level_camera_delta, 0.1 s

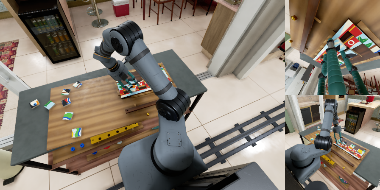R -63 678 532, 43 90 5, -89 43 -10, 58. Base. Camera 767, 0 82 57, 100 0 0

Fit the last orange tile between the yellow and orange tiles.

R518500518500542499493
